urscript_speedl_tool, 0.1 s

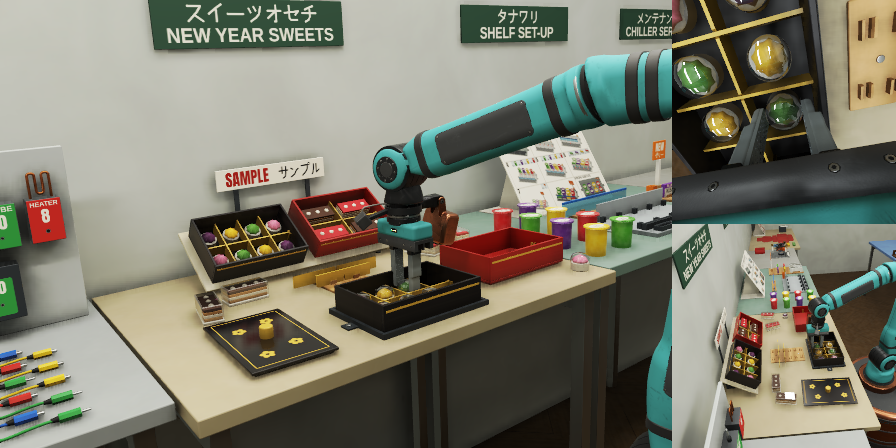R 112 367 1110, 0 100 0, -55 0 84, 36. Camera 1246, -1 22 98, 100 7 0

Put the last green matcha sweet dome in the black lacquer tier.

speedl(in_tool([-0.005, -0.001, 0.003, -0.04, -0.01, 0.00]), a=5)
rq_move(136)
